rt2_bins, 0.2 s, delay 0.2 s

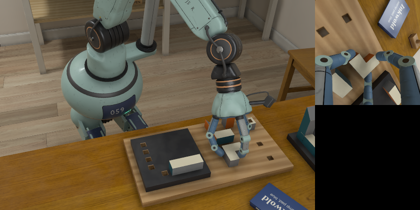R 600 50 49, 49 -14 -86, 18 -95 25, 50, tips 0 -36 147, 24 14 144, -30 19 146. Base. Camera 979 -424 658, -65 42 -63, 53 85 1

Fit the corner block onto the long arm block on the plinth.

0 127 128 134 128 128 130 193 128 128 128 128 128 128 128 128 128 128 128 128
